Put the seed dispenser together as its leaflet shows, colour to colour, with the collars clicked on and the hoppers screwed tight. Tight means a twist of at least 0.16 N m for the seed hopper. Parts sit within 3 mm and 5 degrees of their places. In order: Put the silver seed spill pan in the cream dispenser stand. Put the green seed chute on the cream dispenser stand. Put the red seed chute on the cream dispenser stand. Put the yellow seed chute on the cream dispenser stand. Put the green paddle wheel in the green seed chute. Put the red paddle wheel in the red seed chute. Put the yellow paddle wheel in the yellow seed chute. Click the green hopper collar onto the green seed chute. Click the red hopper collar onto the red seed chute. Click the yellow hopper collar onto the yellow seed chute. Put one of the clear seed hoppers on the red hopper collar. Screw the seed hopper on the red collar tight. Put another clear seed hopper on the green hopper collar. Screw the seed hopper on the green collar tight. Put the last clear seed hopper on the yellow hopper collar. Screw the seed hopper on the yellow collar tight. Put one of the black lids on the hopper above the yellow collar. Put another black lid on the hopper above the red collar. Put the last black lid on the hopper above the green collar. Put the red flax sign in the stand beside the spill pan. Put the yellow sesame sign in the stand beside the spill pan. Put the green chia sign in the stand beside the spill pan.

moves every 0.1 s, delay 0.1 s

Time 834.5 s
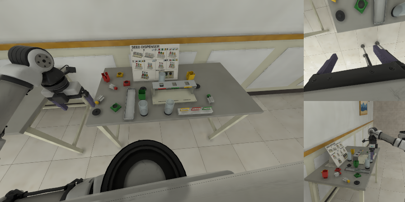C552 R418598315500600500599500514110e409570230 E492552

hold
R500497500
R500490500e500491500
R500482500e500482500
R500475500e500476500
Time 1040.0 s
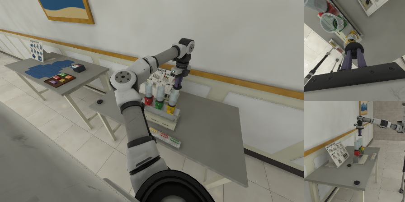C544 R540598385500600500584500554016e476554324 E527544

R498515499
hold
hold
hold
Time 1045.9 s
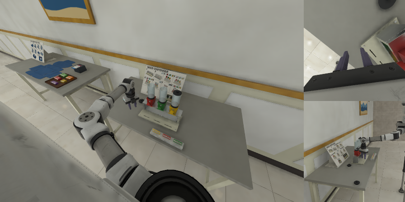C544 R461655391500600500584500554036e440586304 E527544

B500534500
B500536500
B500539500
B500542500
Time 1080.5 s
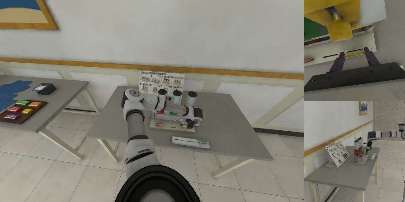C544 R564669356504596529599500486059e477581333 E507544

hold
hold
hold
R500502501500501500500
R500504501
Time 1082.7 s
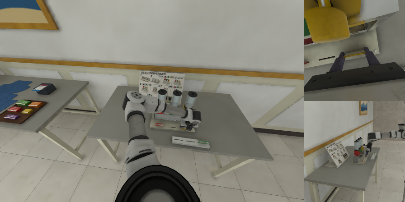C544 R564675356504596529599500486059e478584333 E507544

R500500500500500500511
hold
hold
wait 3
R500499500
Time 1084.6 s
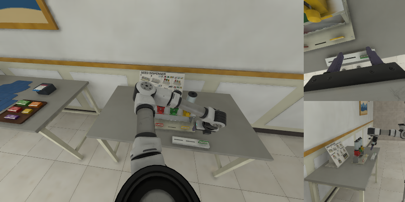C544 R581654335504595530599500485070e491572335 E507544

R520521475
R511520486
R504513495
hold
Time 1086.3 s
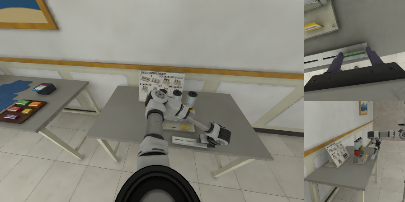C544 R588673326505595529599500484070e504585336 E507544

hold
hold
hold
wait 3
R500490500
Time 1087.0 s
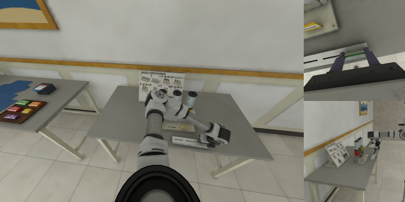C544 R588673326505596529599499484059e504585336 E507544

R499479501
R494466505
R487460510e480477499
R475467517e466478498
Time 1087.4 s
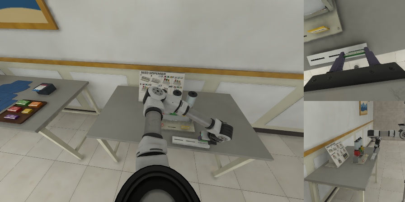C544 R586663327505596529599499484059e502580336 E507544

R463481524e458485495
R456495528500499500500e451489493
R454505527e453496490
R454509528501499501500e456497489
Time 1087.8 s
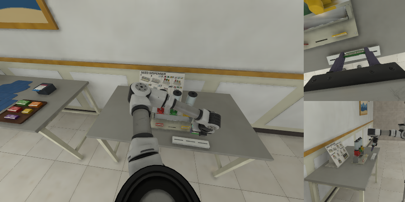C544 R572656337505596529599499485059e486573334 E507544

R454511527e457500487
R455510528
R455511529500499500500
R458510532
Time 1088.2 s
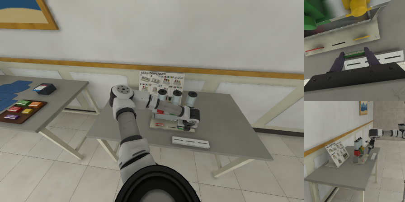C544 R553661348504596529599500485059e467573329 E507544

R462512531
R476516522
R489519510
R498513502
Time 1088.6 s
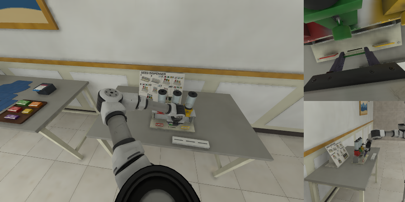C544 R540667359504596529599500486059e457573323 E507544

R500505501
hold
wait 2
R500502499499499500500
R500505499
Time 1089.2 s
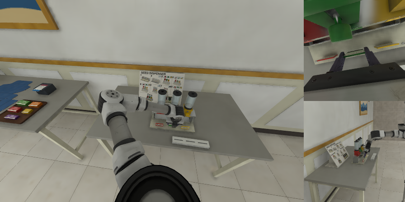C544 R540669359504596529599500486059e457575324 E507544

R500506500499500500500
R500506500
R500505500
R500505500
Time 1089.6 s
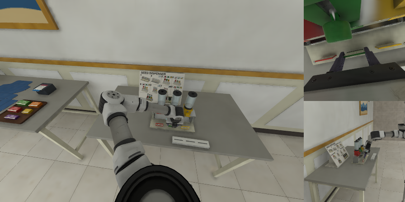C544 R540671359504596528599500486059e457576324 E507544

R500505500
R500505500
R500505500
R500506500
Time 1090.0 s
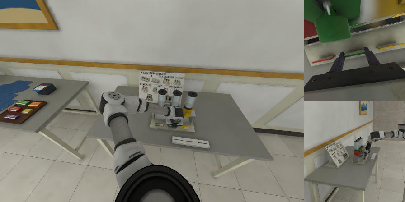C544 R540673359504596528599500486059e457578324 E507544

R500506500
R500505500
R500503500
R500500500
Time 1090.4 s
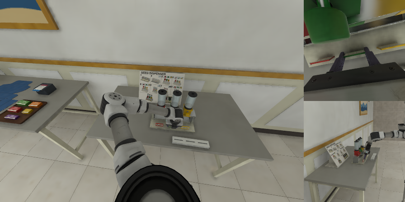C544 R540675359504596528599500486059e458579325 E507544

hold
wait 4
R500500500500500500511
hold
hold
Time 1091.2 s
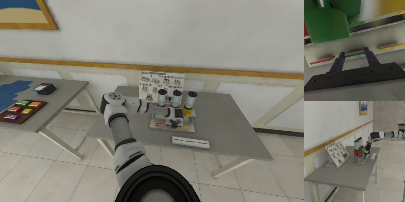C544 R540675359504596528599500486059e458579325 E507544

hold
hold
hold
R500497500
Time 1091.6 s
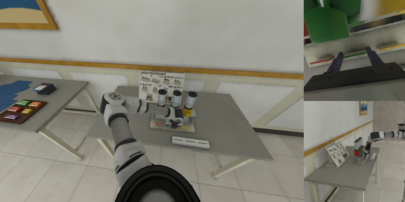C544 R540675359504596528599500486070e458579325 E507544

R500491500
R500481500
R499470500
R499462495500500500540
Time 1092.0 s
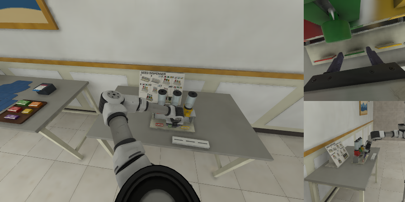C544 R540670359504596528599500486070e457576324 E507544

R498461485
R497465474
R495470467
R495476466
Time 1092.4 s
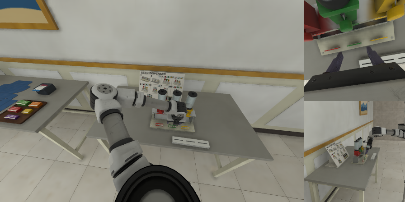C544 R539655352504596528599500486080e454566321 E507544

R496482473
R498488483
R500494492
hold
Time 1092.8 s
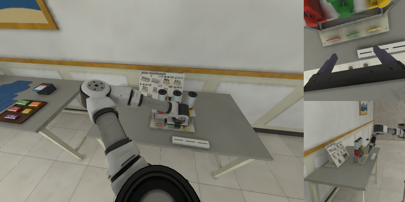C544 R537648342504596529599500486110e450559317 E507544

hold
hold
hold
hold
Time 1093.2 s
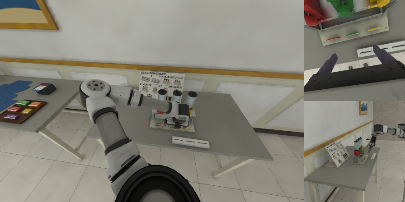C544 R537647342504596528599500486110e450559317 E507544

hold
hold
hold
hold
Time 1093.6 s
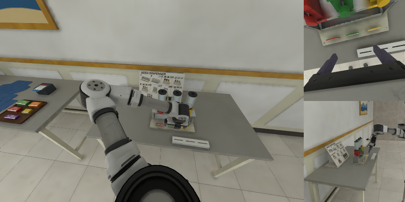C544 R537648342504596528599500486110e450559317 E507544

done
